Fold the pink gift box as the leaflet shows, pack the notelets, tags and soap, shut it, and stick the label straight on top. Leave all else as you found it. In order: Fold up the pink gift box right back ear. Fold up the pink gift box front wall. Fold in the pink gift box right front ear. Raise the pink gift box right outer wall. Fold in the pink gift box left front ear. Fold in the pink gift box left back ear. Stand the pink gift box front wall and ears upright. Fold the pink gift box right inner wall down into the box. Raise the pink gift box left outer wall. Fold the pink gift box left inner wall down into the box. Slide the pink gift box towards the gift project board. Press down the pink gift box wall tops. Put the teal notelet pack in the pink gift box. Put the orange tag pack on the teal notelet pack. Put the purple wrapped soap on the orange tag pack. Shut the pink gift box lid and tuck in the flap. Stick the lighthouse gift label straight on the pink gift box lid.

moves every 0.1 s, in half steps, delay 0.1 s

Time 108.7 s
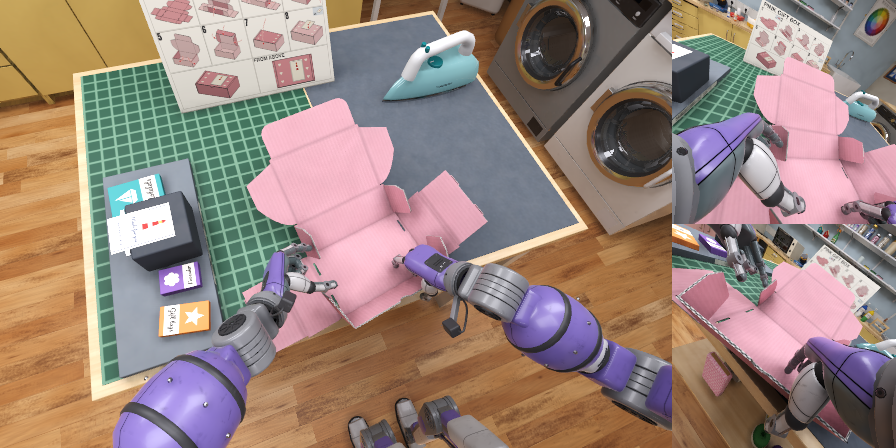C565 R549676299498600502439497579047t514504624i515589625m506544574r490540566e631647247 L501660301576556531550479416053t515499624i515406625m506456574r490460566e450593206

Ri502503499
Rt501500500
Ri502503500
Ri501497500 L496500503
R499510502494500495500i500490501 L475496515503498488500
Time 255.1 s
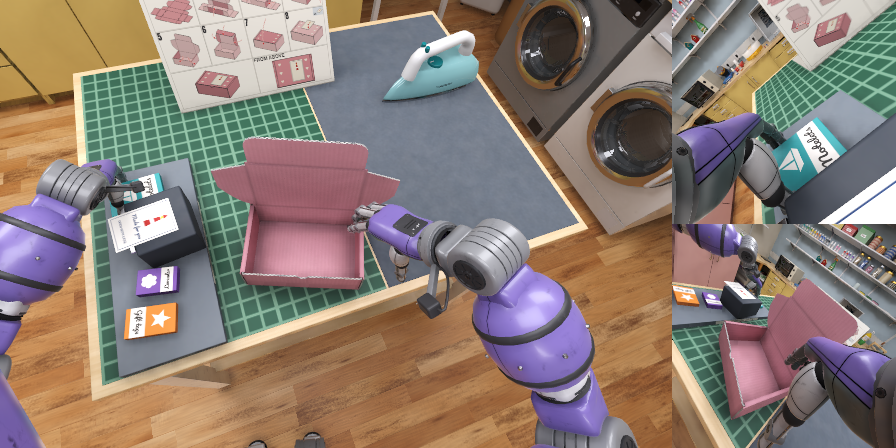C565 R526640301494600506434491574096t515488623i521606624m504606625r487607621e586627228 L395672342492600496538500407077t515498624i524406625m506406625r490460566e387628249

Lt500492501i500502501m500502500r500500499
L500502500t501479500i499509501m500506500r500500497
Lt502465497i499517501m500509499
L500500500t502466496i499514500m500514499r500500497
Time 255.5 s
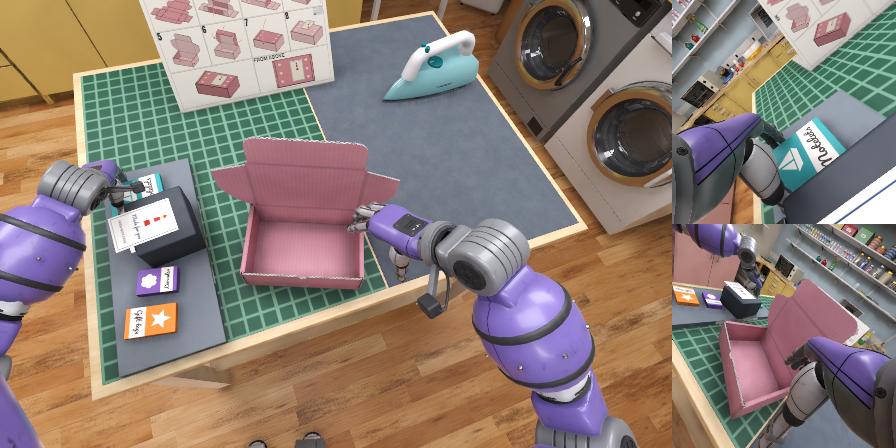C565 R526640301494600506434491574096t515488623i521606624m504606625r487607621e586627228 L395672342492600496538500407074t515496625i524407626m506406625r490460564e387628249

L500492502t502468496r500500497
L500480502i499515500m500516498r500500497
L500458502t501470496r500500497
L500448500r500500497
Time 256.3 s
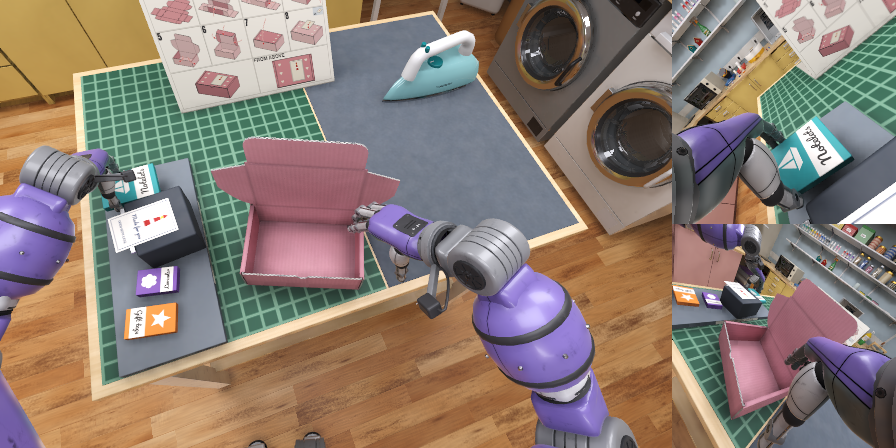C565 R526640301494600506434491574096t515488623i521606624m504606625r487607621e586627228 L395663342492600496538500407073t515495625i524407626m506406625r490459557e386625250

Lr500499499
hold
L500474500500502500500
L502430499500504500500r499499499
L515416489500514500500e480468505
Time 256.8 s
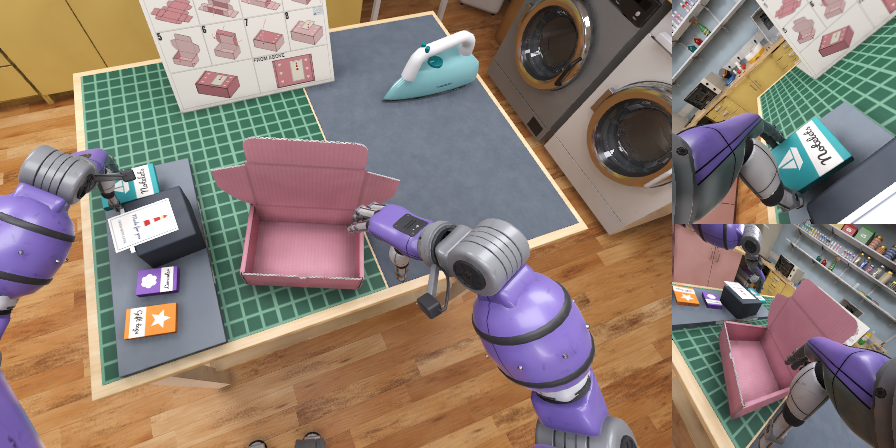C565 R526640301494600506434491574096t515488623i521606624m504606625r487607621e586627228 L395659342492600497537500407073t515495625i524406626m506406625r490458556e385623251

L535448476500534500500
R500500500 L552482466498548500500
L560496460499556498500
L560500458499558498500
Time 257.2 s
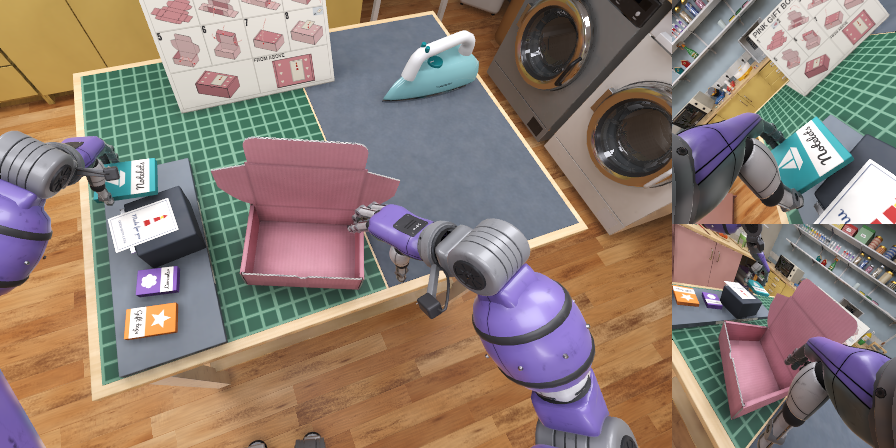C565 R526640301494600506434491574096t515488623i521606624m504606625r487607621e586627228 L403649337491600499512500401073t515495625i524406626m506406625r489457555e379622247

L562502458500560498500
L560502460500560500500
L562502460498560500500
L562500458498558500500
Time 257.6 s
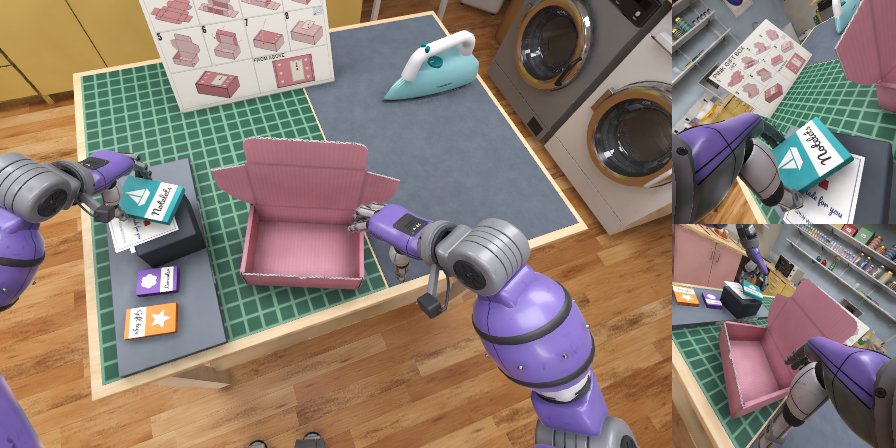C565 R526640301494600506434491574096t515488623i521606624m504606625r487607621e586627228 L414649330491600503475500403073t515495624i524406626m506406625r489457555e377623243

L562500458499558498500
L562502460499560498500
L563502465499560498500
L565500471500558498500
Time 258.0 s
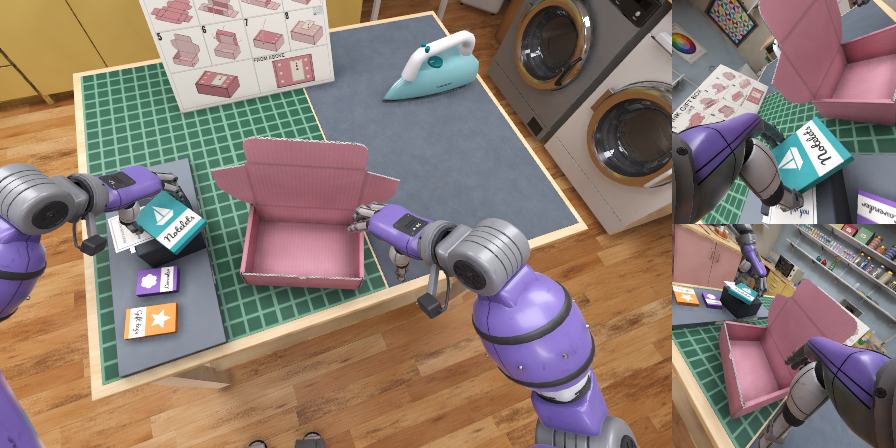C565 R526640301494600506434491574096t515488623i521606624m504606625r487607621e586627228 L429650320493600506433500426073t515495625i524406626m506406625r489457555e376624243

L570500477500558500500
L571500481498558500500
L573500482498560500500
L570500483499558498500
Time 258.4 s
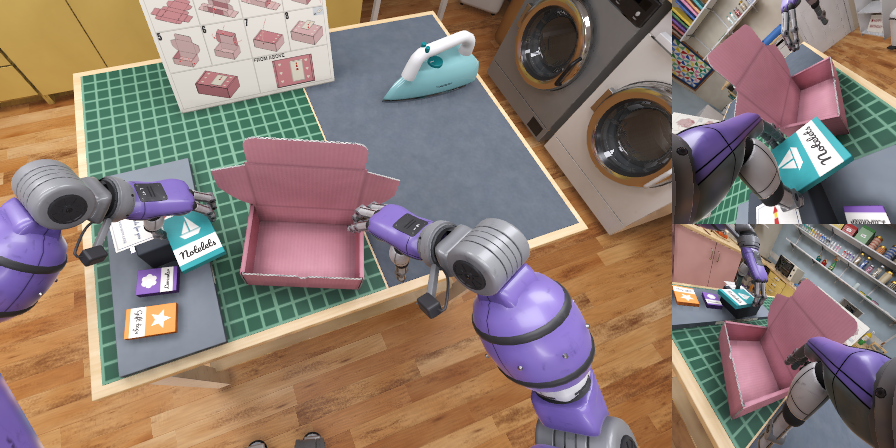C565 R526640301494600506434491574096t515488623i521606624m504606625r487607621e586627228 L443650316496600508409500460073t515495624i524406626m506406625r489457555e383624249

L570500483500554500500
L580502494500544500500
L598508511500528500500e571490545
L609514524
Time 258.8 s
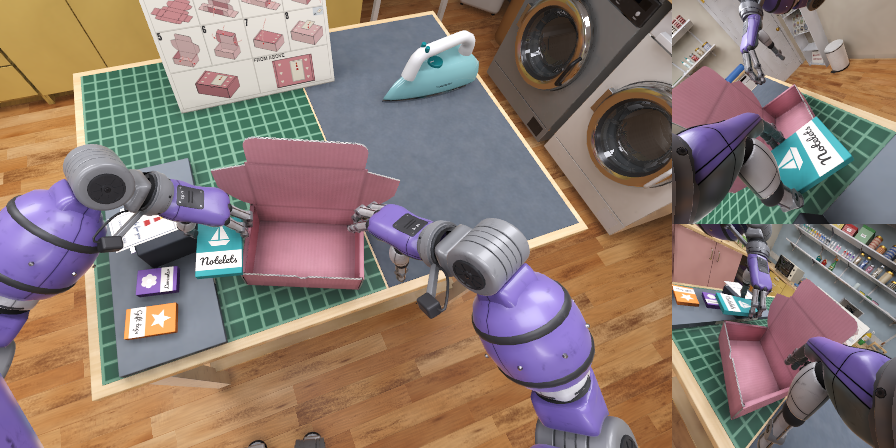C565 R526640301494600506434491574096t515488623i521606624m504606625r487607621e586627228 L460650314499600509400500494073t515495624i524406626m506406625r489457555e395623257

L616516530500502500500
L616522530
L606530529
L577556522
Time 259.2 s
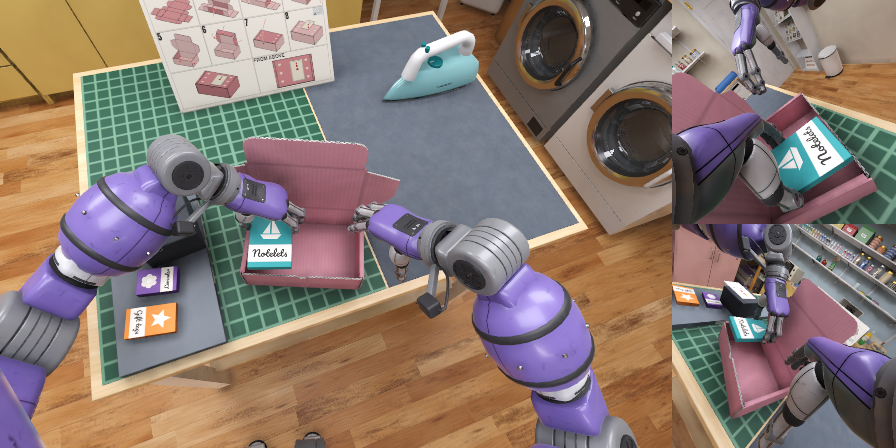C565 R526640301494600506434491574096t515488623i521606624m504606625r487607621e586627228 L481654319499600508400500497073t515495624i524406626m506406625r489457555e410621263

L540590512
L511598505
L500574502
L500542500
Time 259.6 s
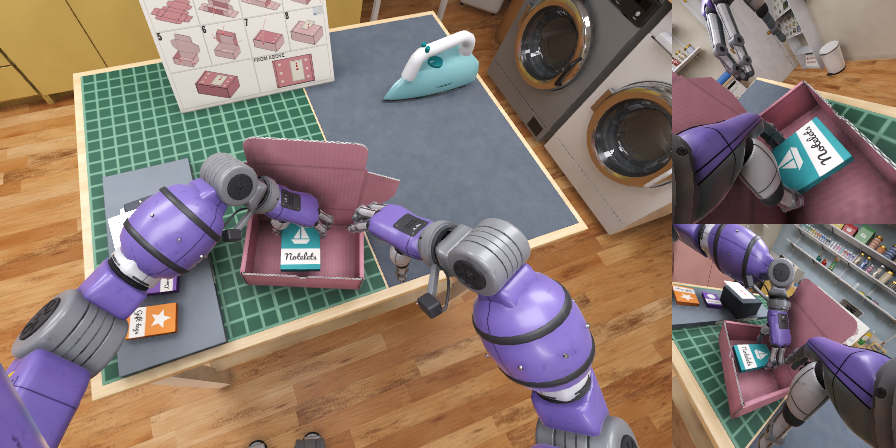C565 R526640301494600506434491574096t515488623i521606624m504606625r487607621e586627228 L491671322499600508400500497073t515495624i524406626m506406625r489457555e423626263

L498526500
L498512500
hold
hold
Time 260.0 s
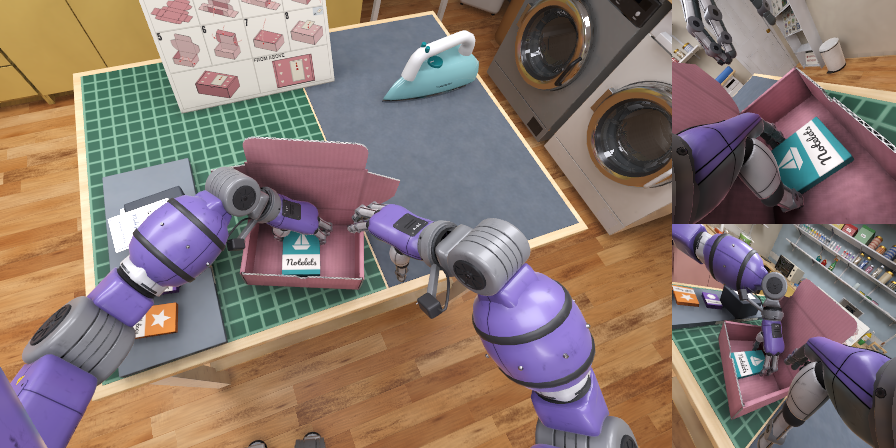C565 R526640301494600506434491574096t515488623i521606624m504606625r487607621e586627228 L491676322500600509400500497073t515495624i524406626m506406625r489457555e423628262

hold
Lt500485500i500508501m500508500
Lt501500500i500501500m500501500
Lt500501500i500499500m500499500
Lt500501500i500498500m500498500
Lt500501500i500498500m500498500
